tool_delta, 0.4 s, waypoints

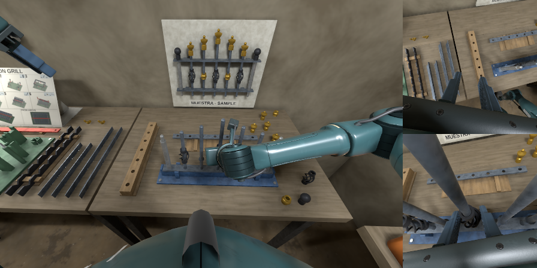R 62 413 351, -6 69 72, 99 -1 10, 37. L -376 142 375, 19 90 39, 90 0 -44, 33. Base. Head 0 43. Camera 564, 0 69 73, 100 0 0

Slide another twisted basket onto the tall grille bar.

R483500516500500500463 L499500500 B500500500
